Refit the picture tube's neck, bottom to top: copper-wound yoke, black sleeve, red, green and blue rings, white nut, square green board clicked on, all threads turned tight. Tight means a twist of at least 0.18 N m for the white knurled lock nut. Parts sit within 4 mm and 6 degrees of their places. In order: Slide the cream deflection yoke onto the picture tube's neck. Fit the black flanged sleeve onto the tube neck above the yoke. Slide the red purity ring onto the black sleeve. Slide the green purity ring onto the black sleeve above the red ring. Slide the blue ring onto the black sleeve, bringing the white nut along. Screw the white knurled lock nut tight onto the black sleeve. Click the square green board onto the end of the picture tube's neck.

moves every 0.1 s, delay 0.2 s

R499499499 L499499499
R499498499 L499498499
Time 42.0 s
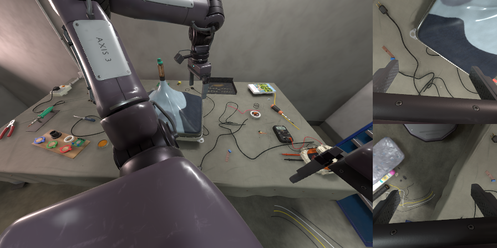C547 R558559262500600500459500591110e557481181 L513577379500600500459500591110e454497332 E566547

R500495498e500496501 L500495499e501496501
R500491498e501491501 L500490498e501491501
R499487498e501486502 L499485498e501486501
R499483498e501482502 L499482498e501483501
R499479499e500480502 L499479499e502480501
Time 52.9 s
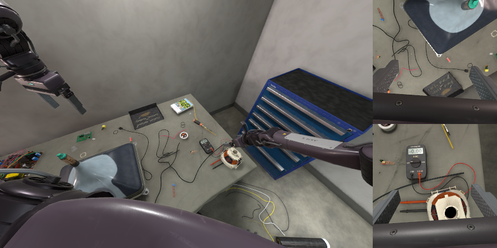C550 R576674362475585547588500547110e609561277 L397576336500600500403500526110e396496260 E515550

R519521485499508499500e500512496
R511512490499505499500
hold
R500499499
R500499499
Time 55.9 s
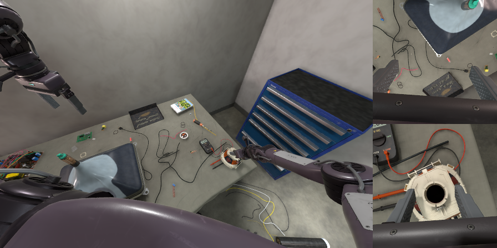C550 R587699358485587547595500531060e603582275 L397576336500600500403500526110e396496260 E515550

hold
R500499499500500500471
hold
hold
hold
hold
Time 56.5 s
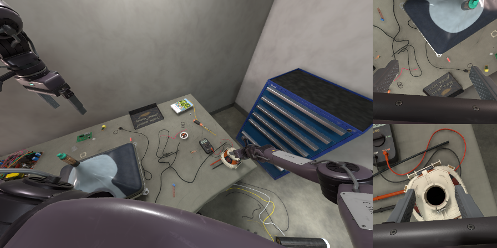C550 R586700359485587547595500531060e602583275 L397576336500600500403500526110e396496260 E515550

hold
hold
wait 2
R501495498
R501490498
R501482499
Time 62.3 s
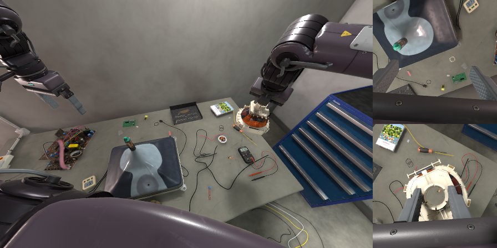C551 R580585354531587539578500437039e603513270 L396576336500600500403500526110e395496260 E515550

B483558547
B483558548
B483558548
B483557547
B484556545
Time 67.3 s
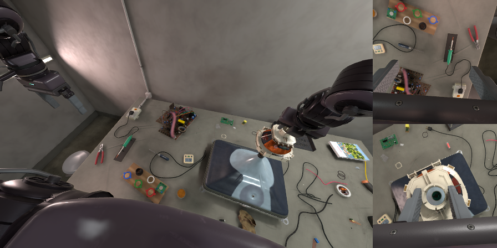C550 R598595327532587538577500437039e619514245 L397576337500600500403500526110e396496261 E515550

R500521498
R500521498
R500520498e503514509
R500520498e503515509
R501521498e503516508
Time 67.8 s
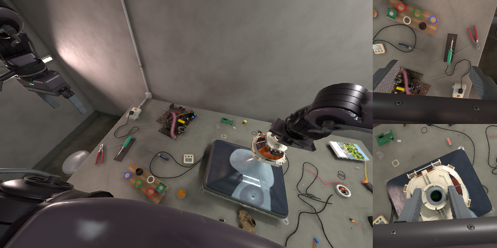C550 R597608327532587539578500437039e620518249 L397576336500600500403500526110e396496261 E515550

R501520499e503518508
R500517499e503515506
R500515498e502514506
R500514498e502514505
R500514498e501512505
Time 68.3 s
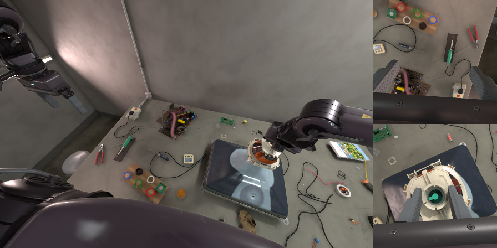C550 R597619327532587538577500437039e622527252 L397576336500600500403500526110e396496261 E515550

R500514499e500510506
R500514499e500512506
R500514498e502515503
R501514498e501514504
R500514498e499509506
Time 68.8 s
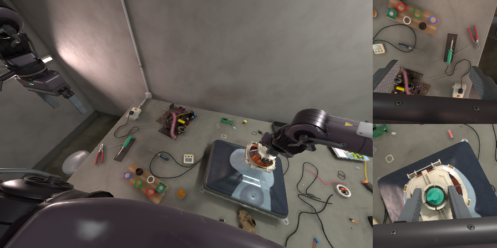C550 R597628327532587538577500437039e624534254 L397576336500600500403500526110e396496261 E515550

R500514498
R500514498
R500514499
R500513499e500512504
R500510499e501513502
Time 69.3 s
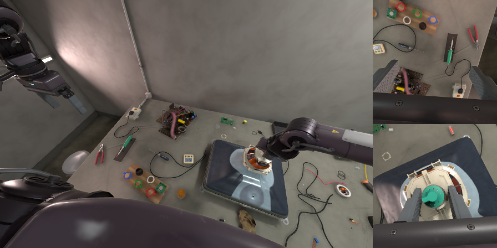C550 R597637327532587538577500437039e624539256 L397576336500600500403500526110e396496261 E515550

R500508498e501510502
R501506498e500505503
hold
R500501498
hold
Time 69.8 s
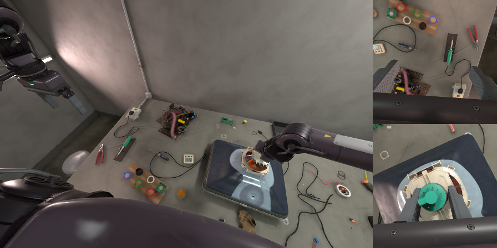C550 R598641327532587539577500437039e624544257 L397576336500600500403500526110e396496261 E515550

hold
R500502498499500500519
hold
hold
R501502498
hold
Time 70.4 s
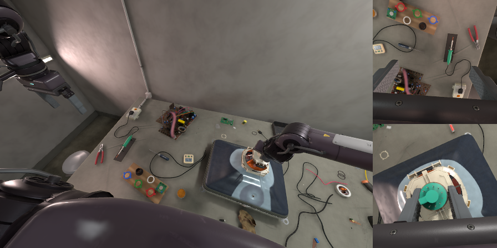C550 R597641327532586539577500437039e624544257 L397576337500600500403500526110e396496261 E515550

hold
R500495498
R500489498
R500479499
R500468499
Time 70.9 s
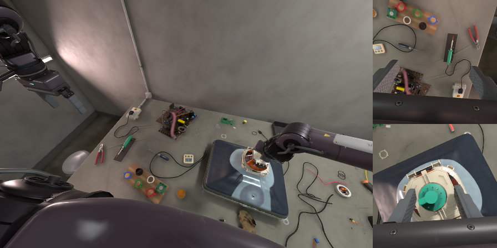C550 R597641327532587538577499437058e624544257 L397576336500600500403500526110e396496261 E515550

R500460499
R501457499
R500457497e500482492
R497458493499498500500e498477492
R492468483497495499500e498478491
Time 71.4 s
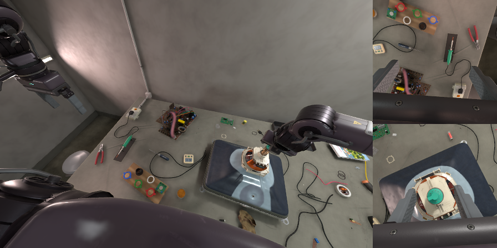C550 R597621327532587538577500437058e625538252 L397576336500600500403500526110e396496261 E515550

R487486471494492498500e498482492
R486498469494491498500e498488494
R490501477496493499500e499493495
R496501487
R499500495499499500500
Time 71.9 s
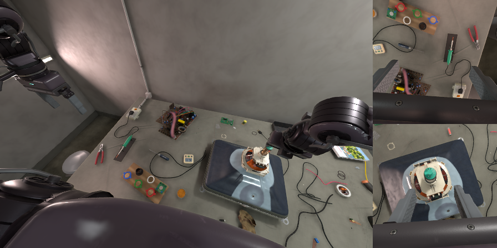C550 R592611317530589536584494446058e625528247 L397576336500600500403500526110e396496261 E515550

hold
hold
hold
hold
hold
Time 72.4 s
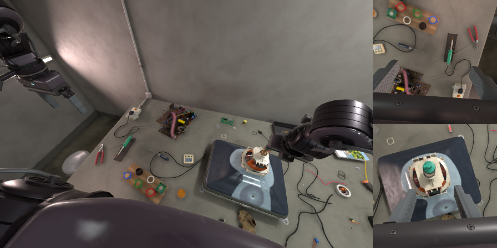C550 R591611314529589535586492449058e625527246 L397576337500600500403500526110e396496261 E515550

R500500498
hold
R500500499
hold
hold
hold
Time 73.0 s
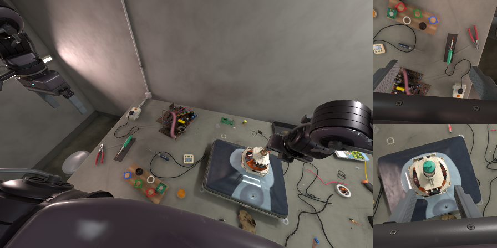C550 R591611314529589535586492449058e625527246 L397576337500600500403500526110e396496261 E515550

L500501498
L499505499500501498500
L497512499500502496500
L496519499500503495500
L495525499500504493500
L496532498500506491500
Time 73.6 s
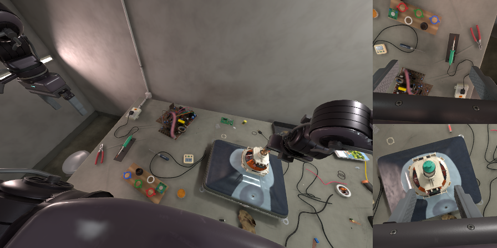C550 R591611314529589535586492449058e625527246 L396578337502600499404502527110e394498261 E515550

L498539498500507490500e480527507
L501546497500507489500e479532508
L504553496501508489500e480535509
L508559495501509489500e481539510
L512564493501510489500e483544513
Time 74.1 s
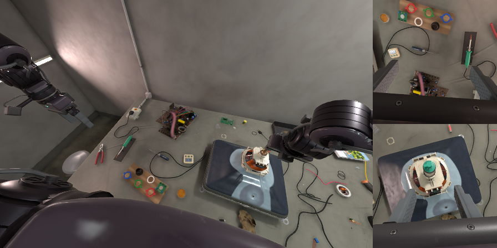C550 R591611314529589535586492449058e625527246 L394596337518598498409518537110e385510264 E515550

L515569492502510490500e486547514
L518573492503509493500e489548513
L519576491503509496500e493548515
L518575491503509500500e498547518
L516572491504509503500e502543518
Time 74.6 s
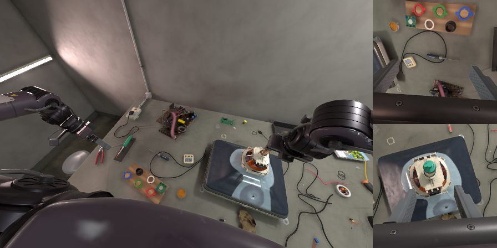C550 R591611314529589535586492449058e625527246 L400632334538592494423535553110e376535270 E515550

L516568491504509506500e505540517
L515563490503510508500e509537520
L514556493504512509500e512533521
L513550494504513510500e515529523
L511545492503513510500e516525522
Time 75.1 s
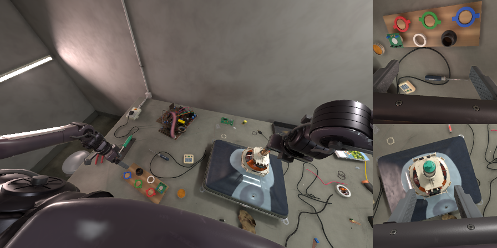C550 R591611314529589535586492449058e625527246 L411677329532594492434528570110e378558280 E515550

L509537498504513510500e517521522
L507531499505512509500e516517519
L506524502505512508500e515514516
L504519503504511508500e515512515
L502514504504509507500e513509514
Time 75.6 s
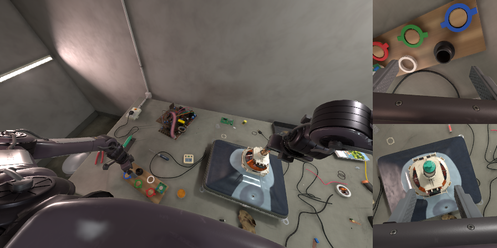C550 R591611314529589535586492449058e625527246 L416701327513599494450512586110e386571292 E515550

L501510504503507506500e510505510
L501506502502505504500e508504508
L501502501502503502500
hold
hold
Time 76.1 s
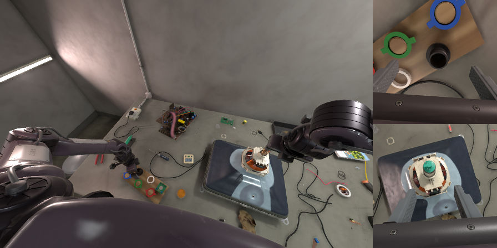C550 R591611314529589535586492449058e625527246 L417709330501600499464501593110e392575298 E515550

hold
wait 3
L501499498
hold
hold
hold
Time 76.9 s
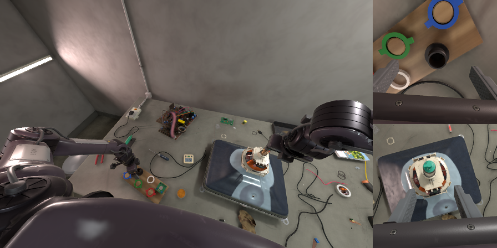C550 R591611314529589535586492449058e625527246 L417709330500600500465500594110e392575298 E515550

L500501500500500500460
L500504501500500500460
L500507501500500500460
L499508501
L499508501
L500509501500500500460
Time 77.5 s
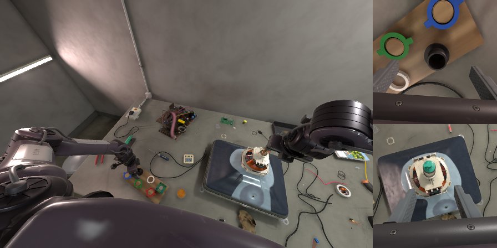C550 R591611314529589535586492449058e625527246 L417710330500600500465500594110e394577299 E515550

L500509500500500500470
L500509499
L500509499
L500509499
L501508500
